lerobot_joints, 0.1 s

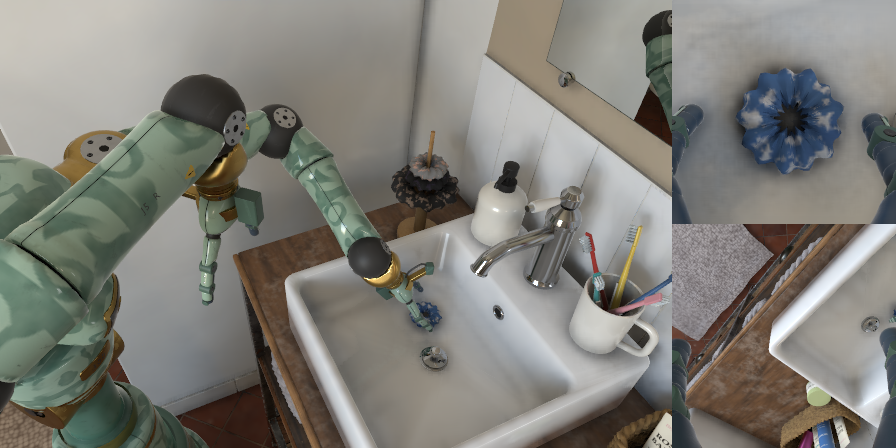R joints 133 10 -89 89 130 -98 -9, 299 52 392, 0 0 -100, 0 100 0, 83, tips 0 -50 96, 0 49 97. L joints 79 63 -108 92 -141 48 -6, 464 346 26, 53 25 -81, 43 -90 0, 73, tips 0 42 97, 0 -42 97. Torso joints 450. Camera 536 -264 817, -26 66 -70, 93 36 0
{"right_j1.pos": 133.1, "right_j2.pos": 10.2, "right_j3.pos": -89.3, "right_j4.pos": 88.5, "right_j5.pos": 129.8, "right_j6.pos": -98.1, "right_j7.pos": -8.5, "right_grip.pos": 100, "right_thumb_x.pos": 0.0, "right_thumb_y.pos": -49.5, "right_thumb_z.pos": 96.4, "right_index_x.pos": 0.0, "right_index_y.pos": 49.0, "right_index_z.pos": 96.9, "left_j1.pos": 79.1, "left_j2.pos": 62.5, "left_j3.pos": -108.1, "left_j4.pos": 92.2, "left_j5.pos": -141.1, "left_j6.pos": 47.8, "left_j7.pos": -5.8, "left_grip.pos": 88, "left_thumb_x.pos": 0.0, "left_thumb_y.pos": 42.2, "left_thumb_z.pos": 97.2, "left_index_x.pos": 0.0, "left_index_y.pos": -42.0, "left_index_z.pos": 97.2, "t1.pos": 450.4}

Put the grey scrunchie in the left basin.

{"right_j1.pos": 133.0, "right_j2.pos": 10.3, "right_j3.pos": -89.4, "right_j4.pos": 88.8, "right_j5.pos": 129.7, "right_j6.pos": -97.9, "right_j7.pos": -8.4, "right_grip.pos": 100, "right_thumb_x.pos": 0.0, "right_thumb_y.pos": -49.5, "right_thumb_z.pos": 96.5, "right_index_x.pos": 0.0, "right_index_y.pos": 49.0, "right_index_z.pos": 96.9, "left_j1.pos": 85.7, "left_j2.pos": 66.1, "left_j3.pos": -109.0, "left_j4.pos": 98.6, "left_j5.pos": -139.6, "left_j6.pos": 53.5, "left_j7.pos": -6.4, "left_grip.pos": 100, "left_thumb_x.pos": 0.0, "left_thumb_y.pos": 47.0, "left_thumb_z.pos": 96.4, "left_index_x.pos": 0.0, "left_index_y.pos": -47.5, "left_index_z.pos": 96.8, "t1.pos": 451.7}
